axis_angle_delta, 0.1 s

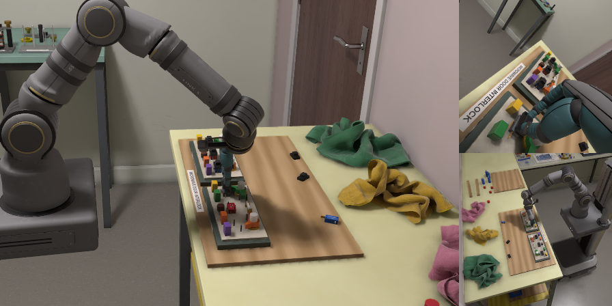R 459 -6 66, 0 0 -100, 11 99 0, 3, tips 13 28 104, 13 49 106, 6 37 54. Base. Camera 169 -1134 676, 23 88 -43, 97 -23 4

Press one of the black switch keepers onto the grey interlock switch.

position: 0.0 0.1 -0.2; rotation: -0.03 -0.01 -1.00 0.8; gripper: 0.0; thumb: 0.1 1.2 -0.4; index: 0.2 -1.1 -0.3; middle: 0.0 0.0 0.0
base: 0.0 0.0 0.0
